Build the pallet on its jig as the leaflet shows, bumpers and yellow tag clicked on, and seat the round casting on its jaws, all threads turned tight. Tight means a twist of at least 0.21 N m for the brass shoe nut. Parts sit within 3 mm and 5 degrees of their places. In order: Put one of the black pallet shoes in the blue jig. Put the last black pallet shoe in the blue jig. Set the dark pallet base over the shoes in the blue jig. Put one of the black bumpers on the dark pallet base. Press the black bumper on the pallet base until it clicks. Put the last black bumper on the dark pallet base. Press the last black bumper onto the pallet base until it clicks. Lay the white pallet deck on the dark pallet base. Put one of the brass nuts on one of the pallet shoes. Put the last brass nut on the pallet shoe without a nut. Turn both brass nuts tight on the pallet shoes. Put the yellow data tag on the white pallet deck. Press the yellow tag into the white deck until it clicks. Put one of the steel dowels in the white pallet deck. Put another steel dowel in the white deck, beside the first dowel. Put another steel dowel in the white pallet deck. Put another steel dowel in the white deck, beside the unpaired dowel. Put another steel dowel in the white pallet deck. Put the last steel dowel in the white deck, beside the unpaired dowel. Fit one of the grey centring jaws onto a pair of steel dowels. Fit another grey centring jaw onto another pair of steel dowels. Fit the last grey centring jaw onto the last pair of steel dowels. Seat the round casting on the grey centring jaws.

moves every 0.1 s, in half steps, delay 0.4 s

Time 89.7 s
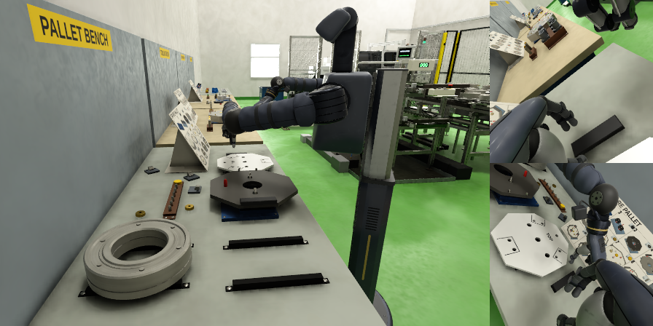C520 R524573629500600500416500445032t515523624i523571626m506571625r490540566l478540560e621530655 L485599616501600499510499401044t515482624i524424625m506424625r490460566l479461560e492549513

hold
L500500500
L497506499
L497516499
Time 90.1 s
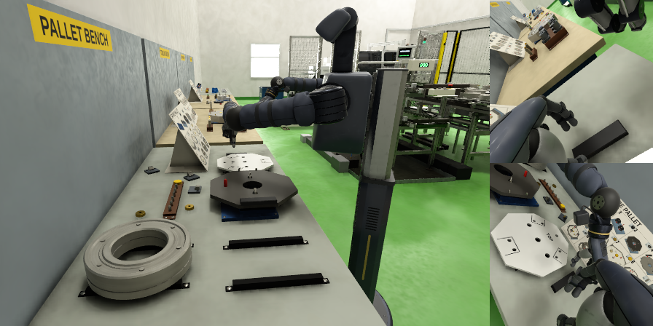C520 R524573629500600500416500445032t515523624i523571626m506571625r490540566l478540560e621530655 L485599618500600500510500401044t515482624i524424625m506424625r490460566l479461560e493547514

L497530499498502501500
L497540499
L497544499
L500540500
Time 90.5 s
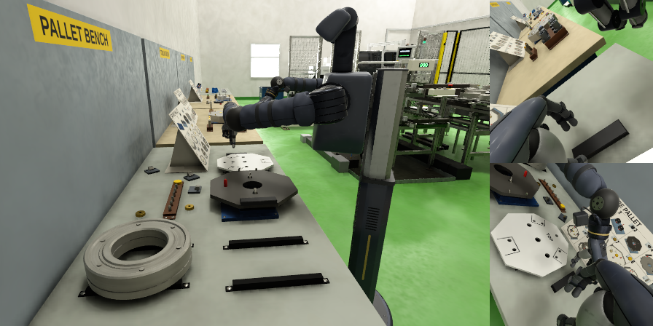C520 R524573629500600500416500445032t515523624i523571626m506571625r490540566l478540560e621530655 L485600618500600500510500401044t515482624i524424625m506424625r490460566l479461560e493548514

L500530500
L500520500
L499510498
hold
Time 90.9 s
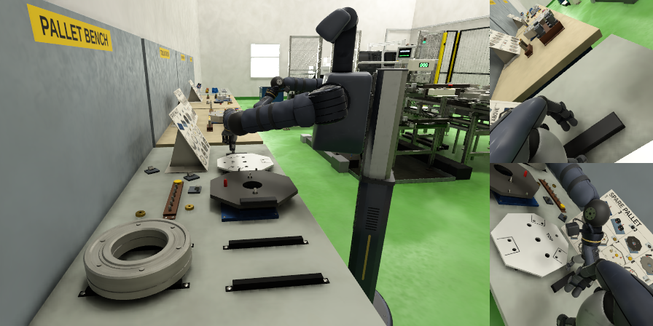C520 R524573629500600500416500445032t515523624i523571626m506571625r490540566l478540560e621530655 L484609618500600499510499400044t515482624i524424625m506424625r490460566l479461560e495552515

hold
L500500500t500496500i500504500m500504500
Lt500488500i500512500m500512500
Li500512500
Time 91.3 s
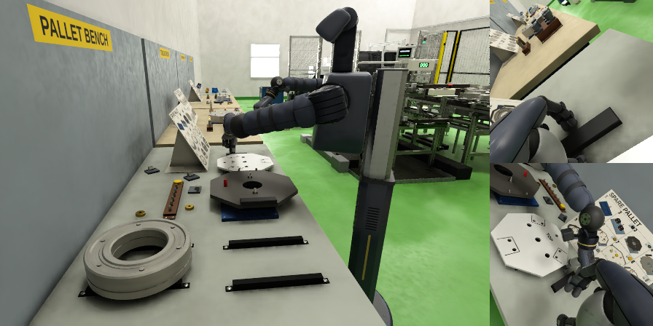C520 R524573629500600500416500445032t515523624i523571626m506571625r490540566l478540560e621530655 L484612618500600499509499400044t515482624i524424625m506424625r490460566l479461560e496555516

Lt500489500i500513500m500512500
Lt500492500i500506500m500505500
Lt500493498i499504498m500503498
Lt502475491i498511495m499510495r500500497l500500498
Lt505461481i497519492m499517491
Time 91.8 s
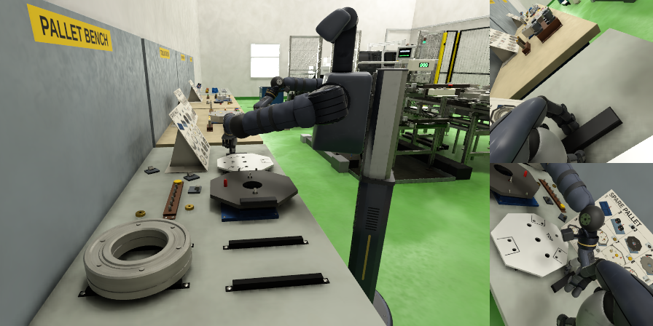C520 R524573629500600500416500445032t515523624i523571626m506571625r490540566l478540560e621530655 L484612618500600499510499400026t515474624i524433626m506433625r490460566l479461560e496555516

Lt506459479i497521491m499519490r500500497l501500497
Lt506458479i496524491m499522490r500500497l501499497
Lr500500497
Lt506459478r500500497l501500498
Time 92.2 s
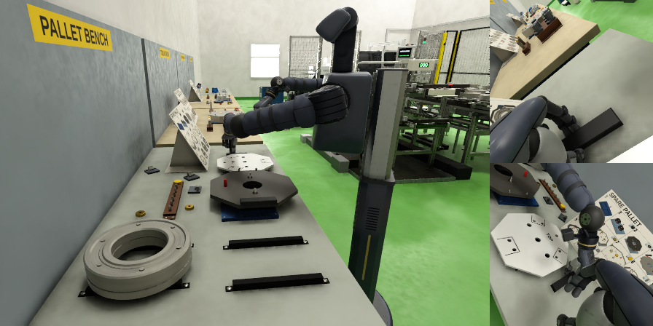C520 R524573629500600500416500445032t515523624i523571626m506571625r490540566l478540560e621530655 L484612618500600499510499400022t515472624i524436625m506435625r490460566l479461559e496555516

Lt506459479r500500497l500500498
L502498499t505463482i496521492m497519491l500500498
L502490499t505465484i497520492r500499497l500500498
L501478497t505466485i497519493m498518492l500499498
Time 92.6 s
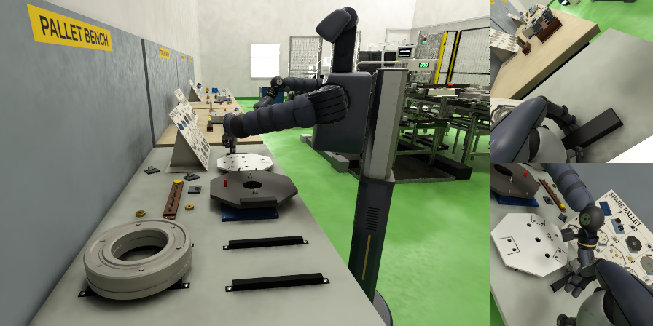C520 R524573629500600500416500445032t515523624i523571626m506571625r490540566l478540560e621530655 L484613618500600499510499400020t515470624i524436625m508436625r490460561l479460556e496555516

L500458491t505467485m500517492
L500438479t504467486r500499499e472464476
L503428458t504468486l500499499
L508428437t504467486r500499499
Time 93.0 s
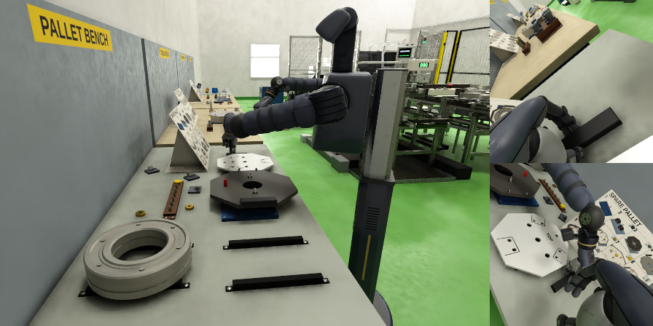C520 R524573629500600500416500445032t515523624i523571626m506571625r490540566l478540560e621530655 L484612618500600499509499400020t515470624i523436626m505436625r490460559l479460553e496554515

L509438418r499499499
L512448406
L512460399e466480405
L510470395e473482401
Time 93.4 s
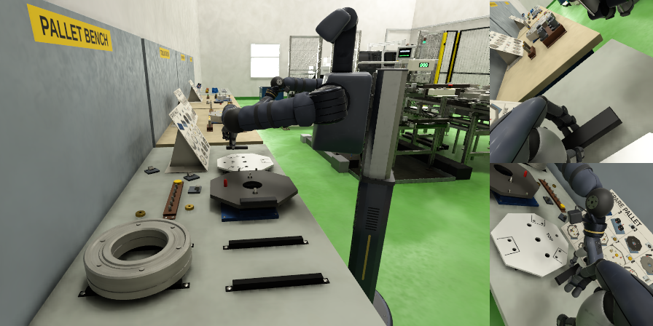C520 R524573629500600500416500445032t515523624i523571626m506571625r490540566l478540560e621530655 L485600613500600500510500400020t516471624i523436626m506436625r490458557l478459552e490548509

L511478392e481488399
L513482391e489492397
L511486392e496494398
L511488392t503466485r500499500e503492394
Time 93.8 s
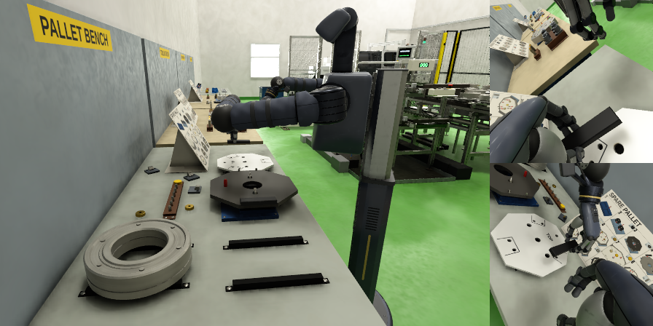C520 R524573629500600500416500445032t515523624i523571626m506571625r490540566l478540560e621530655 L487588593499600500510500400020t516471624i523436626m506436625r490458556l478458551e481543490

L513492391
L513494391499502498500
L513498391
L511502392
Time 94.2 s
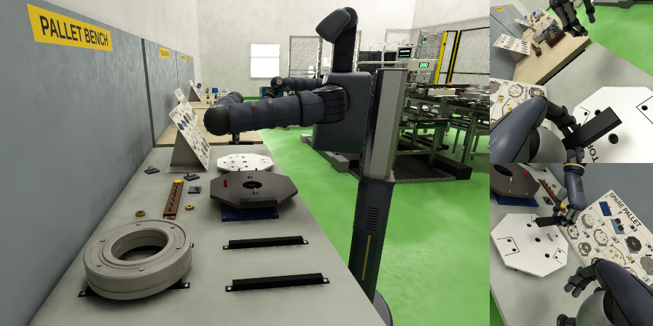C520 R524573629499600500416500445032t515523624i523571626m506571625r490540566l478540560e621530655 L490584570499600500510500400020t516471624i523436626m506436625r490458556l478458551e479541467

L511510397
L511520404
L509534427
L505544454
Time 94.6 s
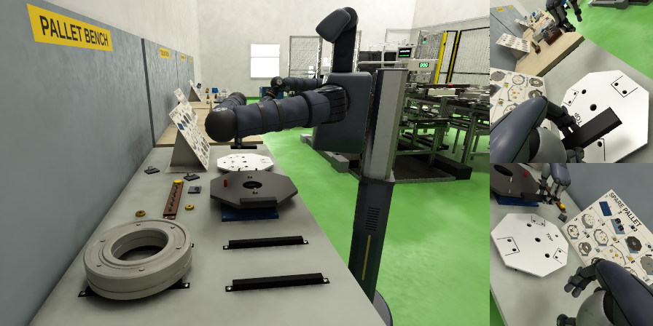C520 R524573629500600500416500445032t515523624i523571626m506571625r490540566l478540560e621530655 L493582546500600500509500400020t515471624i523436626m506436625r490457556l478458551e483540443

L502538478
L499524494
hold
L500502500
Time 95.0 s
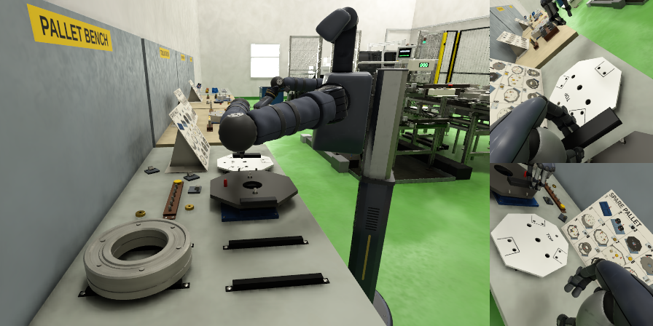C520 R524573629499600500416500445032t515523624i523571626m506571625r490540566l478540560e621530655 L496586526500600500509500400020t515471624i523436626m506436625r490457556l478458551e494540422

hold
hold
L500502500
L500504500504502498500
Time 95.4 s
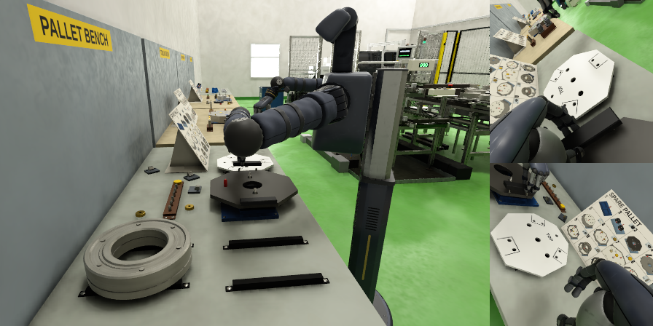C520 R524573629500600500416500445032t515523624i523571626m506571625r490540566l478540560e621530655 L496592523500600500509500400020t515471624i523436626m506436625r490457556l478458551e497542419

L500508500504502495500
L499514498504500495500
L499520498
L500522500e500502500
L500518500
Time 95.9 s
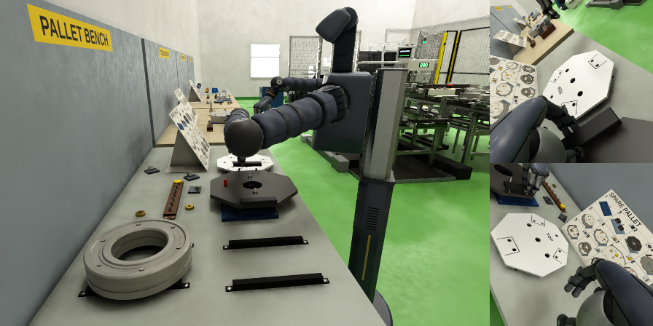C520 R524573629500600500416500445032t515523624i523571626m506571625r490540566l478540560e621530655 L496593523501600501508501400020t515471624i523436626m506436625r490457556l478458551e497542419

L500516500
Lt503465484i497520492m500517492
Lt504463483i497521492m500518492
Lt504462482
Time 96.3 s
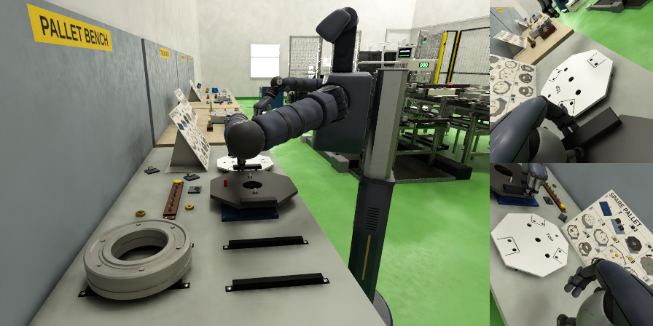C520 R524573629499600500416500445032t515523624i523571626m506571625r490540566l478540560e621530655 L496596523502600503508503400020t515471624i523436626m506436625r490457556l478458551e498543418

Lt506460480i498522491m499519491
hold
L499510498
L499504498
L497504499
Lt504461481
